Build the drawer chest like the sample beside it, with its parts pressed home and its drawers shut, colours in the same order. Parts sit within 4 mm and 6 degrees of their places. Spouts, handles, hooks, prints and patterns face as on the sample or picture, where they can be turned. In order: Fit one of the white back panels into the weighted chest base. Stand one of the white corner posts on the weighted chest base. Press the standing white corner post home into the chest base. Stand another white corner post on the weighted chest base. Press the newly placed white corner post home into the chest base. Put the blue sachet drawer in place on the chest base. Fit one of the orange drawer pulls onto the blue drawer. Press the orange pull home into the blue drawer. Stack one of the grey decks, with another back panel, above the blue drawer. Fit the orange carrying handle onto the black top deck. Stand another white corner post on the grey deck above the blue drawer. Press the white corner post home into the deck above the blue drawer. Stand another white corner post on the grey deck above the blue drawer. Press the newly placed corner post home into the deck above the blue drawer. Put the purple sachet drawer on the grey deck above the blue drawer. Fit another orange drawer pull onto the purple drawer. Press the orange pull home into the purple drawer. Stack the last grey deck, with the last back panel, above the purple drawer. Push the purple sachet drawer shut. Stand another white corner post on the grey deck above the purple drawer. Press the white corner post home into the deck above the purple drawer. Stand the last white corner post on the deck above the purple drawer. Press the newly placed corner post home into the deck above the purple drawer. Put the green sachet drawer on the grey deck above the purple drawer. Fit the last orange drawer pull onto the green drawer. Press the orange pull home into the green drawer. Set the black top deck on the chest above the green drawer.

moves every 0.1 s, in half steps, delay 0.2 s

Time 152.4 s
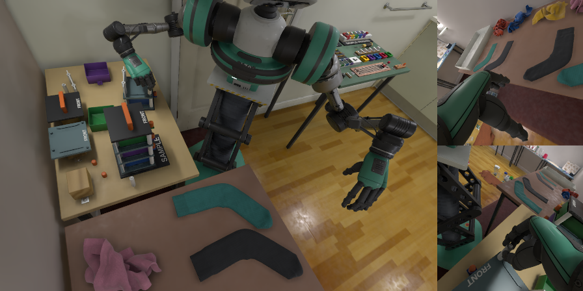C553 R459667441521597509565493425006t515535624i523555625m505556624r490543556l478542551e477640517 L626643326500600500533500594096t515512623i521394624m504394626r487393622l472396602e656648409

hold
R500504500i499495499m500492497
hold
Rt499508498i499496499m500494498
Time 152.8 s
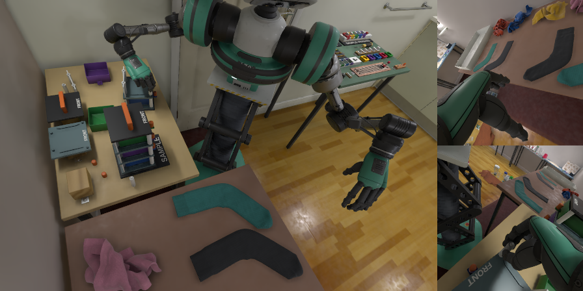C553 R459669441521597509565493425005t516536623i523554625m505557624r490543556l478542551e478640517 L626643326500600500533500594096t515512623i521394624m504394626r487393622l472396602e656648409

R500498500t500503499i500499499m500498499
R500496500t500499500i500501500m500501500
Ri500502500m500502500
Rt500498500i500502500m500502500
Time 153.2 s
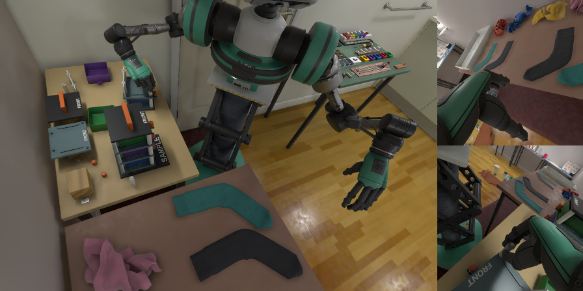C553 R459669441521597509565493425006t515535623i524554625m505557625r490543556l478542551e478640517 L626643326500600500533500594096t515512623i521394624m504394626r487393622l472396602e656648409

Rt500498500i500502500m500502500
Rt500494500i500508500m500506500r500499501l500499501
R499498501t500488501i500515500m500512500r500500503
R499494501t500485501i500517500m501515500r500499504l501498505
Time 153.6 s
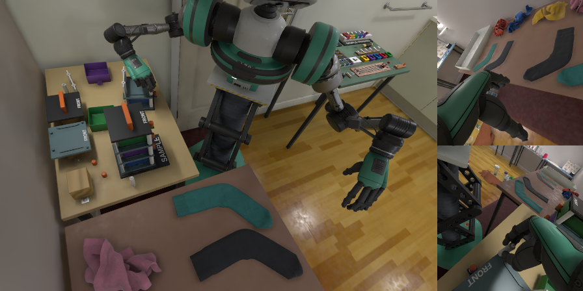C553 R459669441521597510565493425012t515532624i524557625m505560625r490543556l478542551e478640517 L626643326500600500533500594096t515512623i521394624m504394626r487393622l472396602e656648409

R500480500t500490500r500498507l501499503
R500466500499498501500i500506500l501499506
R493470504496488507500t500499500r500500503
R486484509493480513500r500500502l500499504
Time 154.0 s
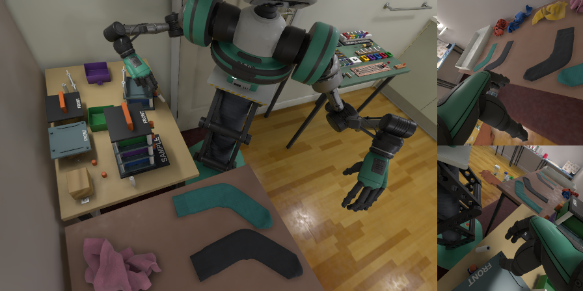C553 R459666441521597509566493425042t515518624i524575625m506576625r490541562l478540555e477640517 L626643326500600500533500594096t515512623i521394624m504394626r487393622l472396602e656648409

R479492504492474517500r500500502
R477494500489472517500
R477492500487474516500r500499501e482490499
R482492504489476514500e487482507
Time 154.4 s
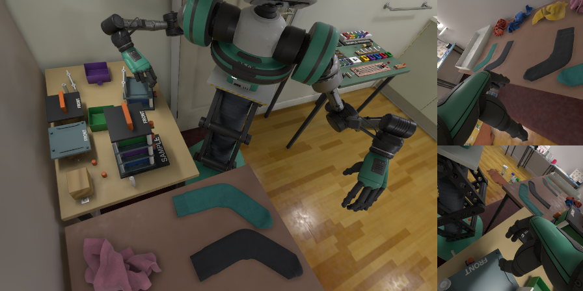C553 R455662442510599506577496436044t515518624i524576625m506576625r490541565l478539559e473639516 L626643326500600500533500594096t515512623i521394624m504394626r487393622l472396602e656648409

R490494504493484510500e493484507
R496496501
hold
hold
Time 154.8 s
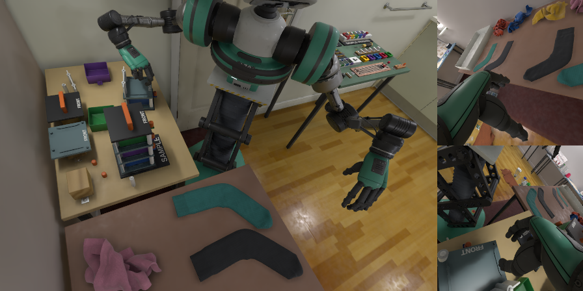C553 R451661442501600500585499448044t515518624i524576625m506576625r490540566l478539560e472636517 L626643326500600500533500594096t515512623i521394624m504394626r487393622l472396602e656648409

R500504500
R500510500
R501512501
R501512501
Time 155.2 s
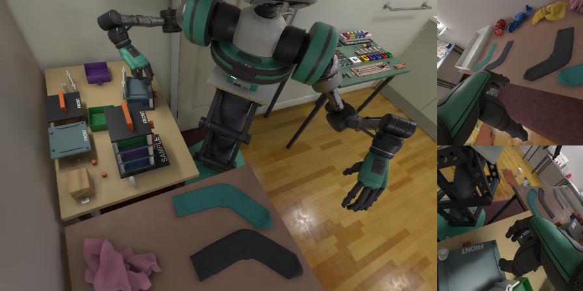C553 R451662442501600500585499448044t515518624i524576625m506576625r490540566l478539560e472636517 L626643326500600500533500594096t515512623i521394624m504394626r487393622l472396602e656648409

R499514501
R499514501
R500514500501500499500
R500512500
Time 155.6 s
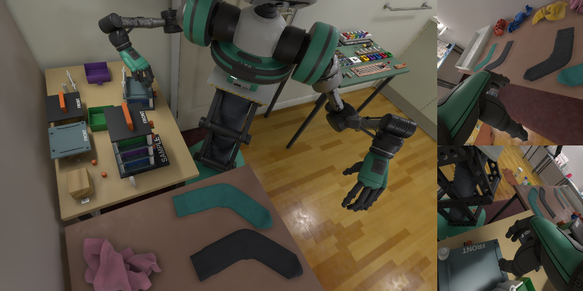C553 R451665442501600500585499448044t515518624i524576625m506576625r490540566l478539560e473637517 L626643326500600500533500594096t515512623i521394624m504394626r487393622l472396602e656648409

R500508500
R500506500
hold
hold
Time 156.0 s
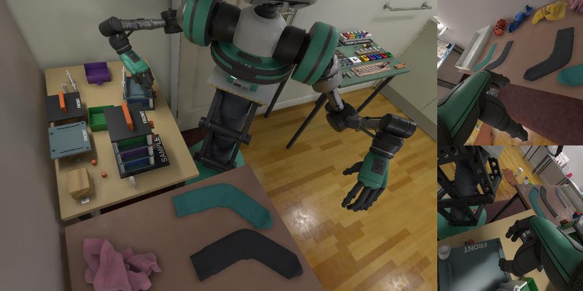C553 R451667443502600501585499448044t515518624i524576625m506576625r490540566l478539560e473637517 L626643326500600500533500594096t515512623i521394624m504394626r487393622l472396602e656648409

hold
R500490500
R500482500
R500480500
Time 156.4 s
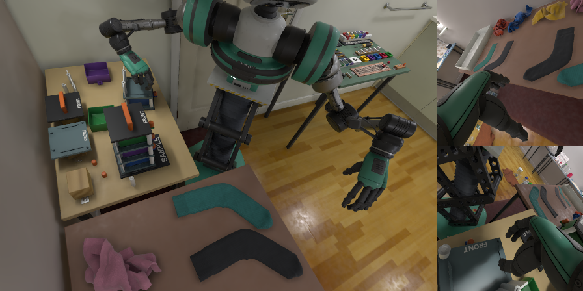C553 R451667443502600501585499448044t515518624i524576625m506576625r490540566l478539560e473637517 L626643326500600500533500594096t515512623i521394624m504394626r487393622l472396602e656648409

R501486499499500501500
R501492499
hold
hold
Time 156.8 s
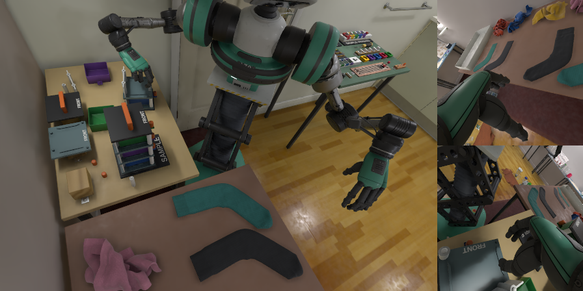C553 R451664442501600500585499448044t515518624i524576625m506576625r490540566l478539560e473637517 L626643326500600500533500594096t515512623i521394624m504394626r487393622l472396602e656648409

hold
L500498500
R500502500 L500494500
Re501488504 L500486500e500488500
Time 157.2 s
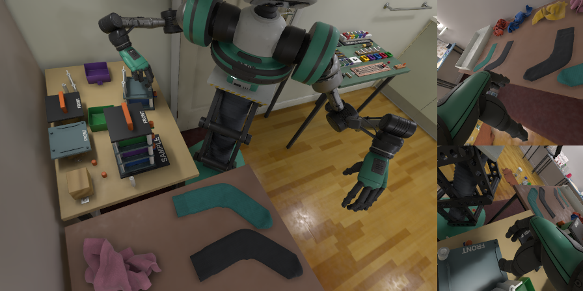C553 R451664442501600500585499448044t515518624i524576625m506576625r490540566l478539560e473637517 L626643326500600500533500594096t515512623i521394624m504394626r487393622l472396602e656648409

Re503480506 L500480500e500480503
Re504476504 L501474501e500474503
R499502501e506476503 L501474501e500472503
Re506472503 L500468500e500466503
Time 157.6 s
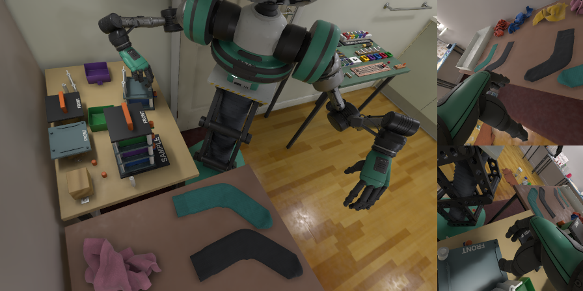C553 R451664442501600500585499448044t515518624i524576625m506576625r490540566l478539560e473633517 L626639326500600500533500594096t515512623i521394624m504394626r487393622l472396602e657644409

Re506468503 L500464500e501460504
Re506466503 L500462500e501458504
Re506464503 L500460500e501456504
Re506464503 L500458500e500456503
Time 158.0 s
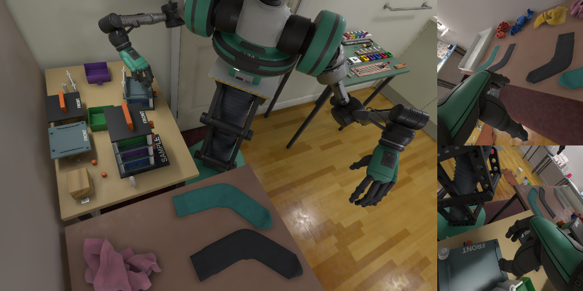C553 R451664442501600500585499448044t515518624i524576625m506576625r490540566l478539560e474627518 L626632326500600500533500594096t515512623i521394624m504394626r487393622l472396602e657636410

Re504464501 L500458500e500456503
Re504464501 L500458500e500456503
Re504464499 L500460500e501456504
R500498500e504466499 L500462500e501458504
